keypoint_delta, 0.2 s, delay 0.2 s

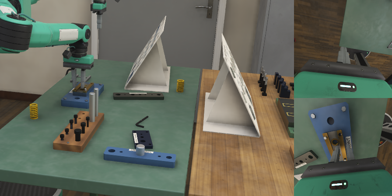R -246 529 1601, 0 100 0, -99 0 15, 22. L -229 400 2201, 0 100 0, -14 0 -99, 0. Base. Camera 582, 2 34 94, 100 -5 0

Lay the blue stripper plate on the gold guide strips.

R520464485501500500500499499 L500500500 B500500500
